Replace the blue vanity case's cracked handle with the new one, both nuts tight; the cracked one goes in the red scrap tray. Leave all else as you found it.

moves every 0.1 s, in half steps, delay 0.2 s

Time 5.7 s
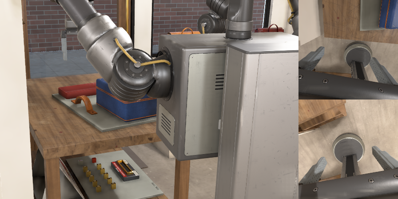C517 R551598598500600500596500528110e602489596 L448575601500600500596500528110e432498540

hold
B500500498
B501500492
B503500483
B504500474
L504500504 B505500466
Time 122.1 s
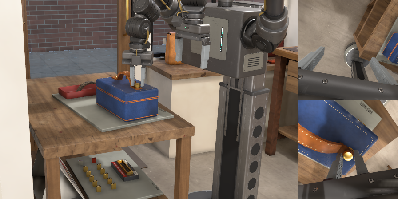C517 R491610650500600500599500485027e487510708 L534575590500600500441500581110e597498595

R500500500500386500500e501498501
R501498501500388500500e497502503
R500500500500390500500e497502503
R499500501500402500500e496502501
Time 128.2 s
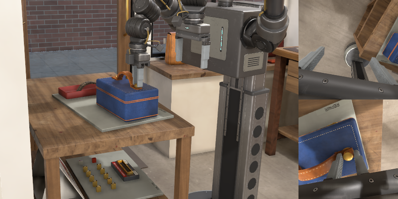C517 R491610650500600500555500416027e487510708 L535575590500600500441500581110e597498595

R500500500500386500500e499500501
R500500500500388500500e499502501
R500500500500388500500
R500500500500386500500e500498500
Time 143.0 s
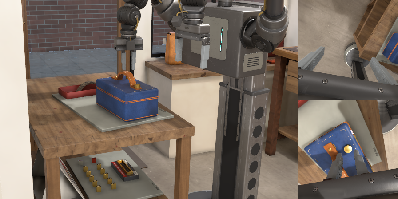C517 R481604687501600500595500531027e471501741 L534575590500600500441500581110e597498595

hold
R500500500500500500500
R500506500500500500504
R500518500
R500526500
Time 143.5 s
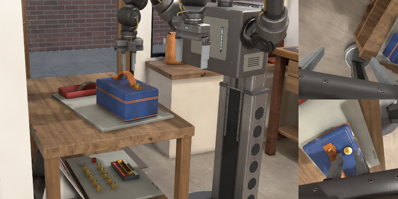C517 R481604687500600500594500534027e471502741 L534575590500600500441500581110e597498595

R500528500
R500522500
R501518501
R501514501
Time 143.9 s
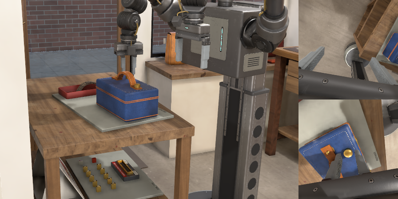C517 R481609687500600500594500534031e469505739 L534575590500600500441500581110e597498595

hold
hold
hold
R500500500500500500483
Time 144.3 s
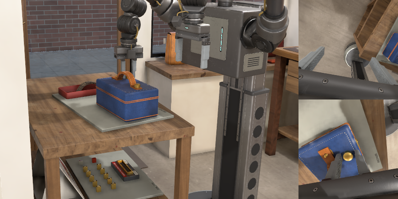C517 R481612687500600500594500534031e468507738 L534575590500600500441500581110e597498595

hold
hold
hold
hold
R500500500500500500491
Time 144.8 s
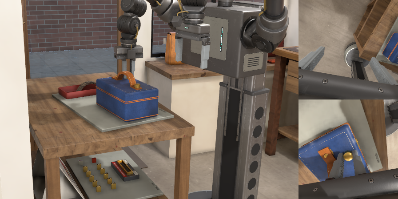C517 R481612687501600500594500534021e468507738 L534575590500600500441500581110e597498595

R500494500500494500500
R500484500500484500500
R496476501499464501500
R487474501499436501500e498494516
R477480499501416501500e495500513
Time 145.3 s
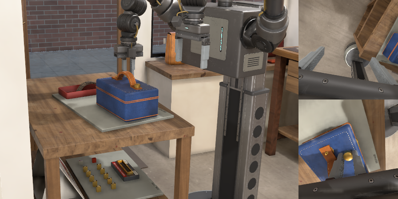C517 R481610687500600500591500542021e468506738 L534575590500600500441500581110e597498595

R468492498501404501500
R461500496500398500500e489512505
R461502496500398500500e489512505
R468504498500404500500
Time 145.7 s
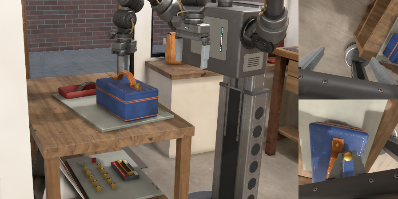C517 R475607687500600500548500588021e468505741 L534575590500600500441500581110e597498595

R475506499501416501500
R483504499501442501500
R493502498500472500500
hold
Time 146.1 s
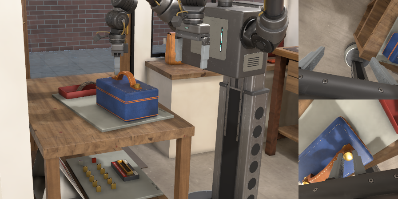C517 R469608686500600500485500599021e467506741 L534575590500600500441500581110e597498595

hold
hold
R501502501
hold
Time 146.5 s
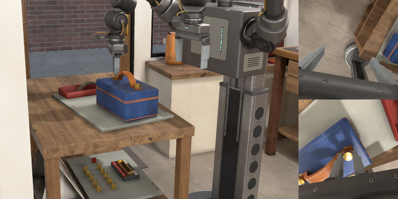C517 R468608686500600500478500597021e467506741 L534575590500600500441500581110e597498595

R500504500
R500506500
R500508500
R500506500
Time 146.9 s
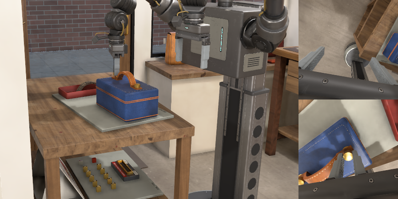C517 R468608686500600500478500598021e467507741 L534575590500600500441500581110e597498595

R500504500500508500500
R500502500500518500500
R500502500500536500500
R500502500500556500500e484518507
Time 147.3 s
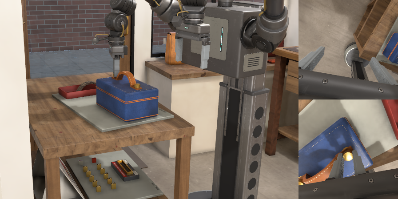C517 R468610686500600500480500598021e466508740 L534575590500600500441500581110e597498595

R500502500499582501500
R500502500500602500500
R500502500500612500500
R500502500500616500500
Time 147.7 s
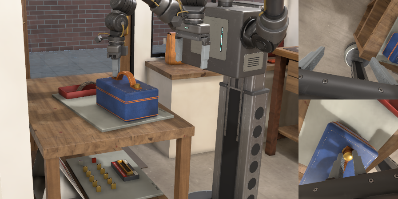C517 R468610686500600500530500596021e464510741 L534575590500600500441500581110e597498595

R500502500500614500500
R501502501500614500500
R501502501499616501500
R501502501500616500500e490514504
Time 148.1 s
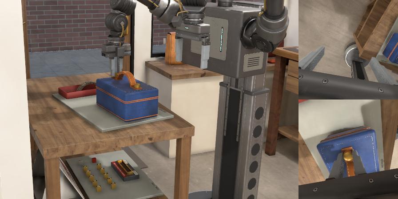C517 R468610686500600500586500551021e461514742 L534575590500600500441500581110e597498595

R501502501500614500500
R501502501500614500500e494510503
R501502501499614499500e497506503
R501502501500614500500
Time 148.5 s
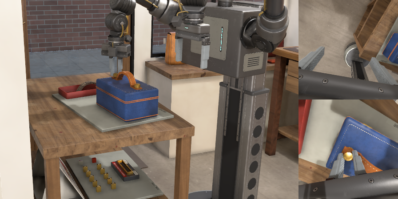C517 R468610686500600500591500459021e459518743 L534575590500600500441500581110e597498595

R501502501500614500500
R501502501499614499500e491514503
R501502501499616499500
R503502500500616500500e497506500
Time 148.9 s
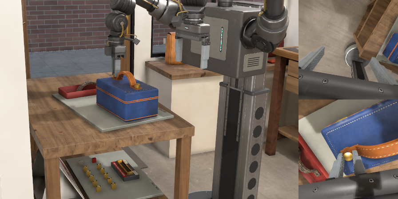C517 R468610686499600500530500405021e457520743 L534575590500600500441500581110e597498595

R503502500500614500500
R503502500499614499500e503498497
R503502500499614499500e506490500
R503502500499614499500
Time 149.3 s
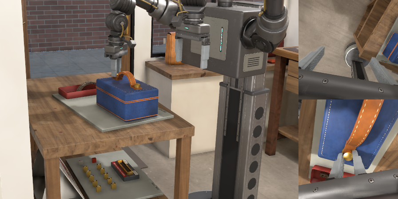C517 R468610686499600500448499415021e457522743 L534575590500600500441500581110e597498595

R503502500501614499500
R501502499500612497500e503496497
R501502499499614499500
R501502499500612500500e499502499
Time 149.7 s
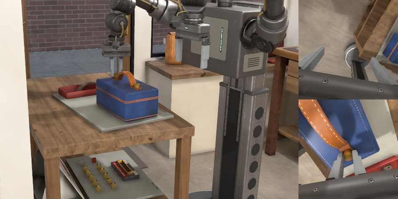C517 R468610686500600500402500483021e457522743 L534575590500600500441500581110e597498596

R500502500500598500500
R500502500500580500500
R500502500500546500500
hold
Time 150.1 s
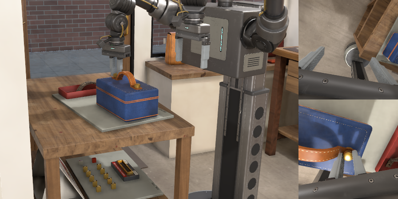C517 R468610686500600500413500550021e457521743 L534574590500600500441500581110e597498595

hold
hold
R500500500500494500510
R500500500500486500506
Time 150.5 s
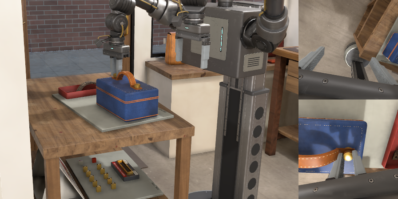C517 R468610686500600500425500566021e456523743 L535575590500600500441500581110e597498595

R500500500500466500500
R500498500500444500500e506486500
R500498500500418500500
R500498500500400500500
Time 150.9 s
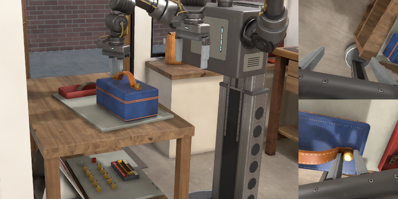C517 R468610686500600500415500552027e456522743 L534575590500600500441500581110e597498595

R500498500500390500500e508484500
R500500500500388500500
R500500500500386500500
R500500500500386500500e510484499
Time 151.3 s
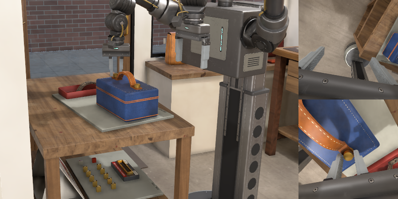C517 R468610686500600500402500481027e458519743 L534575590500600500441500581110e597498595

R500498500500388500500
R501498501500388500500
R501500501500388500500e509484497
R500502500500388500500
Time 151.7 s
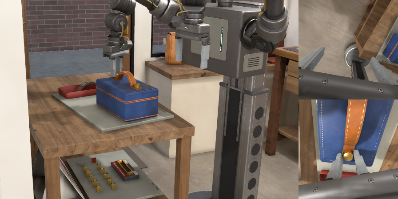C517 R468610686500600500449500414027e460516743 L534575590500600500441500581110e597498596

R500500500499388501500
R500498500499386501500e513482499
R501500501500386500500
R500500500500388500500
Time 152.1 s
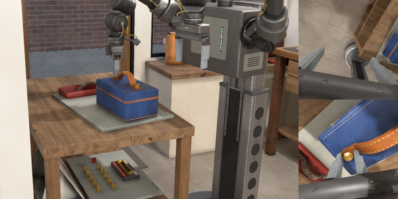C517 R468610686500600500529500404027e461513742 L534575590500600500441500581110e597498595

R500498500500388500500
R500500500500388500500e500500500
R500500500500386500500
R500500500500388500500
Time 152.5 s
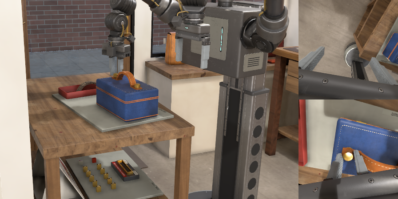C517 R468610686500600500591500457027e464510742 L534575590500600500441500581110e597498595

R500500500500388500500e497504500
R500500500500388500500
R500500500500388500500
R500500500500390500500e499502501
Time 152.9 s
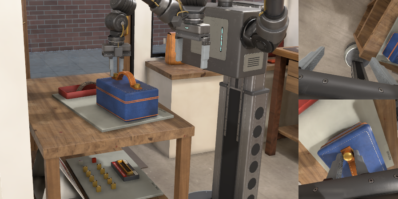C517 R468610686500600500596500529027e464510741 L534575590500600500441500581110e597498595

R501498501500402500500
R499500501500422500500
R500500500500456500500
R500500500500484500500
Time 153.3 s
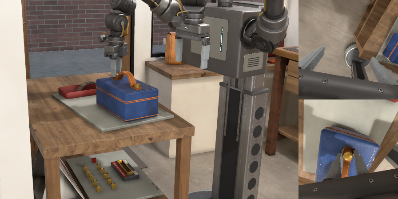C517 R468610686500600500547500588027e464511742 L534575590500600500441500581110e597498595

hold
hold
R500500500500506500487
R500500500500514500500
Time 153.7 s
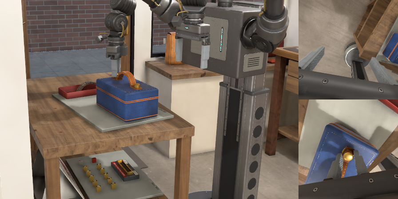C517 R468610686500600500528500596027e464510741 L534575590500600500441500581110e597498595

R500500500500534500500
R500498500500556500500
R500498500500582500500
R500500500500600500500
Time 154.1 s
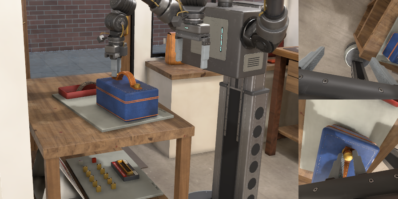C517 R468610686500600500540500592021e464511741 L534575590500600500441500581110e597498595

R501500501500610500490
R501500501500614500500e491512503
R501500501500614500500
R501500501500612500500
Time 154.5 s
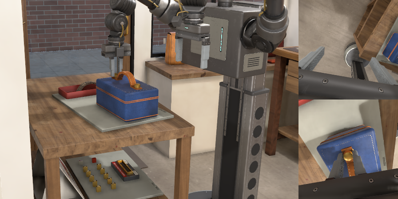C517 R468610686500600500593500536021e461514742 L534575590500600500441500581110e597498595

R501500501500612500500
R501500501500614500500e493512501
R501500501500612500500
R501500501500612500500
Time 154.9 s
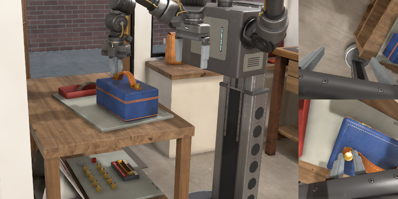C517 R468610686500600500589500455021e459517743 L534575590500600500441500581110e597498595

R501500501500614500500
R501500501500612500500e494510500
R501500501500612500500
R501500501500612500500e500500500
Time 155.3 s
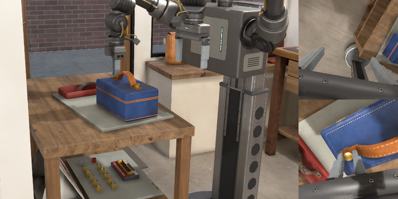C517 R468610686500600500536500407021e457520743 L534575590500600500441500581110e597498595

R501500501500614500500e506492497
R501500501500614500500
R501500501499612499500
R500500500499612499500e501496501
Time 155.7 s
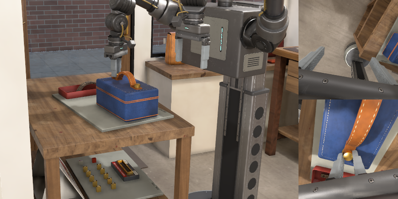C517 R468610686500600500445500416021e457520743 L534575590500600500441500581110e597498595

R500500500500612500500e507486499
R500500500500612500500
R500500500500614500500
R500500500500612500500e496508501
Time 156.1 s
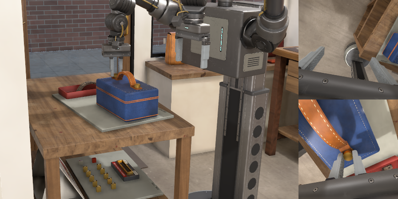C517 R468610686500600500404500473021e457520743 L534574590500600500441500581110e597498595

R500500500500598500500e504490499
R500500500500578500500
R500498500500546500500e501494501
hold
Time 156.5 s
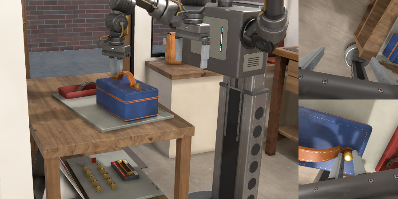C517 R468610686500600500417500556021e457521743 L534574590500600500441500581110e597498595

hold
hold
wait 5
R500496500500494500510
R500496500500486500506
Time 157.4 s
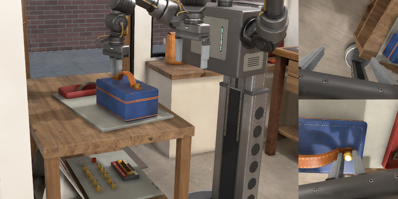C517 R468610686500600500425500566021e457521743 L534575590500600500441500581110e597498595

R500496500500468500500
R501498501500446500500
R503500500500418500500e507488499
R503500500500398500500
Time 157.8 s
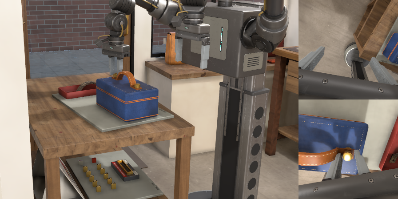C517 R468610686500600500420500561030e457520743 L534575590500600500441500581110e597498595

R500498500500388500500
R499500501500388500500e510484499
R500500500500388500500
R501500501500388500500
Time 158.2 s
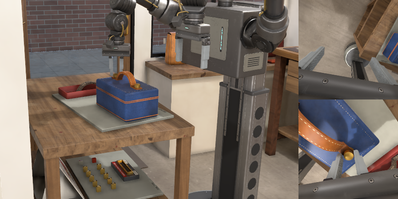C517 R468609686500600500400500491027e458518743 L535575590500600500441500581110e597498595

R500498500500388500500e510484496
R500500500500386500500
R500500500500386500500
R501500501500386500500e513484496
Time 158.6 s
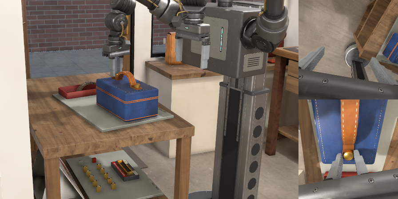C517 R468610686500600500432500427027e461514743 L534575590500600500441500581110e597498595

R500500500499386501500
R500498500499388501500
R500498500500390500500
R500500500500388500500e500500497
